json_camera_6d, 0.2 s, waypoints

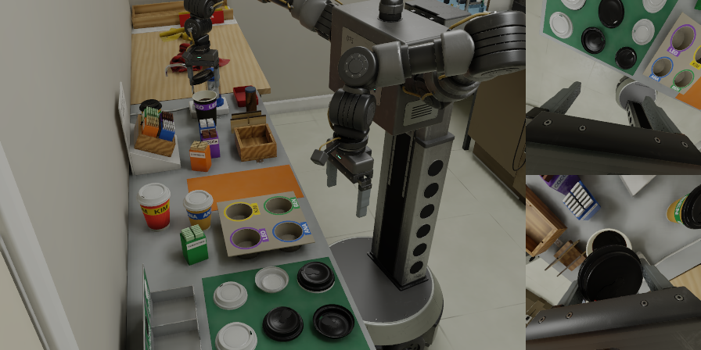R -211 -334 1856, 4 82 57, -97 -11 22, 85. L 179 44 1107, 3 82 57, -41 -51 76, 110. Base. Camera 955, -3 -82 -57
{"right": {"position": [-0.211, -0.334, 1.856], "rotation": [-0.247, 0.562, -0.789, -0.968, -0.113, 0.222], "gripper": 0.085}, "left": {"position": [0.179, 0.044, 1.107], "rotation": [-0.912, 0.257, -0.320, -0.410, -0.509, 0.757], "gripper": 0.110}, "base": [0.000, 0.000, 0.000]}

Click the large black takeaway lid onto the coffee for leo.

{"right": {"position": [-0.211, -0.334, 1.856], "rotation": [-0.247, 0.562, -0.790, -0.968, -0.113, 0.222], "gripper": 0.083}, "left": {"position": [0.179, 0.044, 1.107], "rotation": [-0.912, 0.257, -0.320, -0.410, -0.508, 0.757], "gripper": 0.110}, "base": [0.000, 0.000, 0.000]}
